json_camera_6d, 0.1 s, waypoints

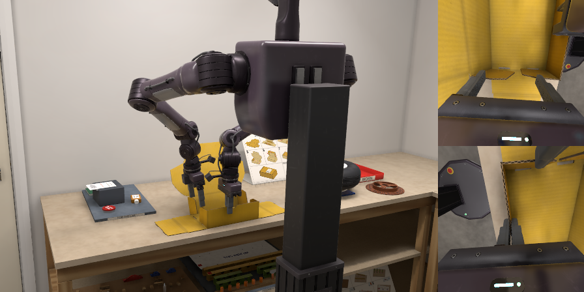R 39 251 1660, -2 97 23, -44 -22 87, 3. L -88 210 1695, 11 95 31, 42 23 -88, 97. Base. Camera 664, 1 -98 -22
{"right": {"position": [0.039, 0.251, 1.660], "rotation": [-0.898, 0.086, -0.431, -0.440, -0.217, 0.872], "gripper": 0.003}, "left": {"position": [-0.088, 0.210, 1.695], "rotation": [0.901, -0.226, 0.369, 0.418, 0.234, -0.878], "gripper": 0.097}, "base": [0.000, 0.000, 0.000]}

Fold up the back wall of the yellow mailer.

{"right": {"position": [0.036, 0.252, 1.666], "rotation": [-0.912, 0.079, -0.403, -0.409, -0.246, 0.879], "gripper": 0.000}, "left": {"position": [-0.084, 0.220, 1.684], "rotation": [0.905, -0.186, 0.384, 0.417, 0.202, -0.886], "gripper": 0.058}, "base": [0.000, 0.000, 0.000]}
